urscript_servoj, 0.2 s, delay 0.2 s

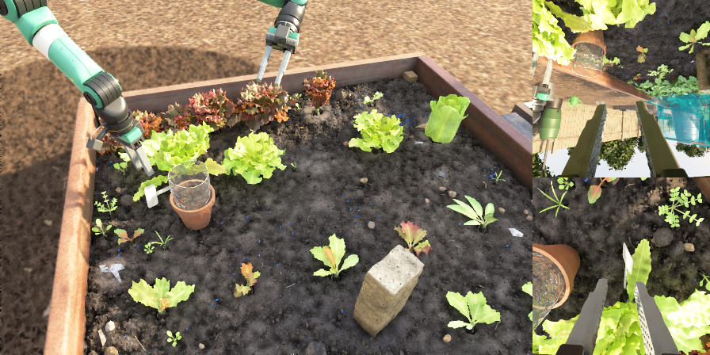R joints 1 -26 79 8 -48 -88, 91 -176 314, 10 10 -99, -99 15 -9, 34. L joints 22 11 61 -123 93 76, 313 106 495, 12 -86 -50, 97 21 -13, 36. Torso joints 13. Base. Camera 719 -665 1000, -34 63 -70, 88 47 0
servoj([0.0187, -0.4513, 1.3819, 0.1435, -0.8335, -1.5372]) # right
rq_move(148) # right
servoj([0.3858, 0.1953, 1.0728, -2.1414, 1.6225, 1.3348]) # left
rq_move(140) # left
set_torso([0.013])
set_base([0.000, 0.000, 0.0000])

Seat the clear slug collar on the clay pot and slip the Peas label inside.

servoj([0.0275, -0.3552, 1.1193, 0.1403, -0.6769, -1.6626]) # right
servoj([0.3860, 0.1942, 1.0739, -2.1414, 1.6229, 1.3348]) # left
set_base([0.000, 0.000, 0.0001])
